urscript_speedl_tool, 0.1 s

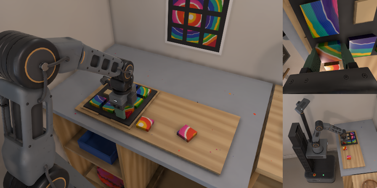R -90 590 605, 0 100 0, 51 0 86, 49. Base. Camera 636, -3 65 76, 100 5 0

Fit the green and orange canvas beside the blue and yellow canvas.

speedl(in_tool([0.001, 0.000, 0.025, 0.00, 0.00, 0.00]), a=5)
rq_move(142)
set_base([0.000, 0.000, 0.00])
